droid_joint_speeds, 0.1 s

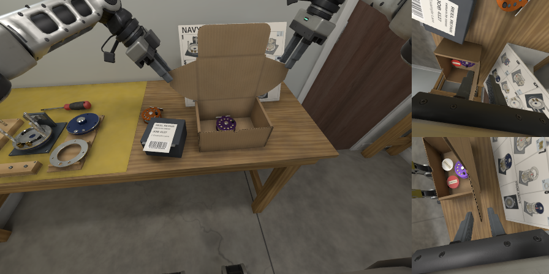R joints 100 30 -96 30 -67 97 -88, 598 -308 225, -1 31 -95, 100 1 -1, 30. L joints 91 18 -84 48 116 -79 -62, 598 60 201, 0 -55 -84, 100 0 0, 30. Torso joints 449. Base. Head -6 49. Camera 117 -8 458, 65 -7 -76, -10 -99 0

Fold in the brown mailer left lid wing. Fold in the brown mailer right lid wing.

[-0.08, 0.07, 0.01, 0.20, 0.00, -0.13, 0.09, 0.72, -0.08, -0.05, 0.00, 0.00, -0.05, 0.08, 0.00, 0.73, 0.001, 0.000, 0.000, 0.00, 0.00, 0.00]
